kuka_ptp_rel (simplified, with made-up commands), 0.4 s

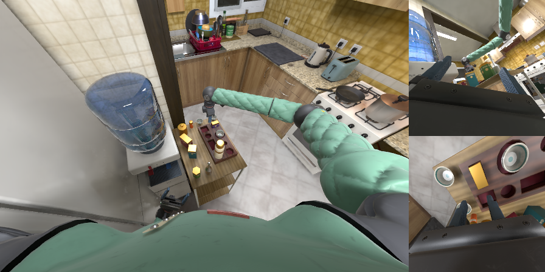R joints 61 31 -81 89 65 -83 -40, 793 -86 116, 0 1 -100, -99 -14 0, 44. L joints -31 0 0 90 147 -91 -6, 328 128 16, 41 -54 73, -18 -84 -52, 110. Torso joints 846. Base. Head -4 54. Camera 131 -7 832, 58 -4 -81, -7 -100 0

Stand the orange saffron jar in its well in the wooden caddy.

R: PTP_REL {A1 -0.29, A2 -6.47, A3 0.86, A4 -4.65, A5 -1.56, A6 -1.33, A7 16.54}
L: PTP_REL {A1 -0.08, A2 -0.01, A3 -0.02, A4 0.16, A5 -0.04, A6 0.05, A7 0.00}
